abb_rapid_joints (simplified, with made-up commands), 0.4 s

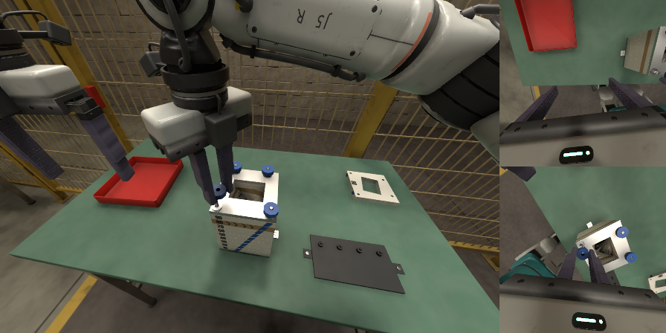R joints 111 2 -80 88 -70 100 -136, 357 64 236, 1 0 -100, 72 -69 0, 29. L joints 129 62 -98 109 -63 109 -131, 373 301 266, 0 0 -100, -1 -100 0, 128. Torso joints 345. Base. Head 1 41. Camera 155 3 472, 76 1 -65, 2 -100 0
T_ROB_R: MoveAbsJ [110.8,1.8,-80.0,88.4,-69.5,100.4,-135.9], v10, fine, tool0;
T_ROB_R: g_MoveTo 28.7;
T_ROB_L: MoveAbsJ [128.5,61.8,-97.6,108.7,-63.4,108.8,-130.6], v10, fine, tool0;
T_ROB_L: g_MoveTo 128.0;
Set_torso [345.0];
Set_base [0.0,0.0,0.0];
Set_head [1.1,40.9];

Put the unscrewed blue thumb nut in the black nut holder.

T_ROB_R: MoveAbsJ [117.2,21.6,-85.6,107.1,-61.5,95.6,-92.2], v300, fine, tool0;
T_ROB_R: g_MoveTo 14.7;
T_ROB_L: MoveAbsJ [128.6,61.8,-97.6,108.7,-63.4,108.9,-130.6], v10, fine, tool0;
Set_base [-0.1,0.0,0.0];
